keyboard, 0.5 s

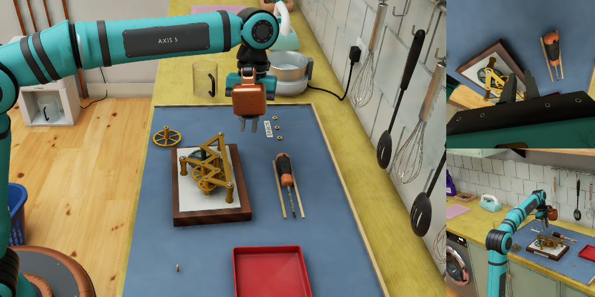R 63 566 830, -4 97 -26, 98 -1 -18, 17. Camera 694, 0 61 80, 100 -1 0

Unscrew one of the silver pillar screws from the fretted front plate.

> a42 f14 w11 i9 e6 l3
